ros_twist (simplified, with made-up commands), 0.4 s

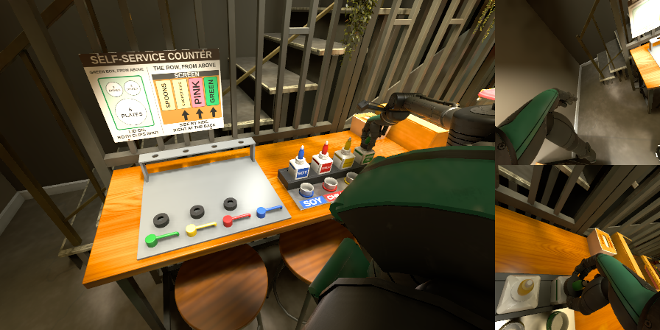R 237 -875 117, -1 0 -100, 55 -84 -1, 37, tips 14 18 125, 24 71 126, 6 70 126, -10 40 66, -22 39 59. L 326 375 537, 0 0 -100, -100 0 0, 96, tips 15 12 123, 21 -106 124, 4 -106 125, -13 -107 122, -28 -104 102. Base. Head -45 36. Camera 68 -62 523, 57 -57 -59, -71 -71 1

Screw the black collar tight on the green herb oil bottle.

right_twist: {linear: {x: 0.000, y: -0.004, z: 0.000}, angular: {x: -0.02, y: -0.01, z: -1.51}}
right_gripper: {position: 0.020}
right_thumb: {thumb_x: 0.000, thumb_y: 0.009, thumb_z: -0.003}
right_index: {index_x: 0.000, index_y: -0.003, index_z: -0.001}
right_middle: {middle_x: 0.001, middle_y: -0.004, middle_z: -0.003}
right_ring: {ring_x: -0.002, ring_y: 0.000, ring_z: -0.004}
right_little: {little_x: 0.002, little_y: 0.000, little_z: -0.005}
left_twist: {linear: {x: 0.000, y: 0.000, z: 0.000}, angular: {x: 0.00, y: 0.00, z: 0.00}}
left_gripper: {position: 0.096}
left_thumb: {thumb_x: 0.000, thumb_y: 0.000, thumb_z: 0.000}
left_index: {index_x: 0.000, index_y: 0.000, index_z: 0.000}
left_middle: {middle_x: 0.000, middle_y: 0.000, middle_z: 0.000}
left_ring: {ring_x: 0.000, ring_y: 0.000, ring_z: 0.000}
left_little: {little_x: 0.000, little_y: 0.000, little_z: 0.000}
cmd_vel: {linear: {x: 0.000, y: 0.000}, angular: {z: 0.000}}
head: {pan: 0.00, tilt: 0.00}
